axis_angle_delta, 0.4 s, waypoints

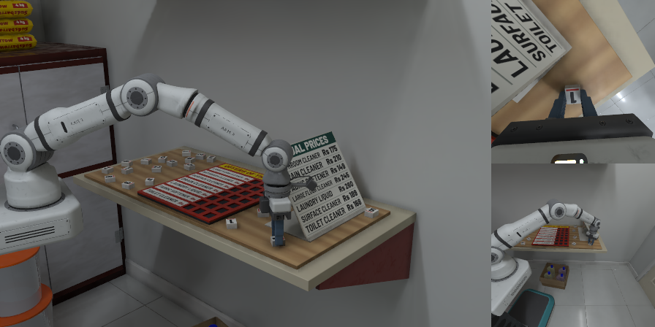R 574 -494 892, 0 0 -100, -37 -93 0, 27. Base. Camera -110 -1522 1501, 47 82 -31, 86 -50 -1

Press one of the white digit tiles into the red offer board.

position: -2.0 3.2 5.0; rotation: -0.01 0.00 -1.00 15.8; gripper: 1.8
base: 0.0 0.0 0.0
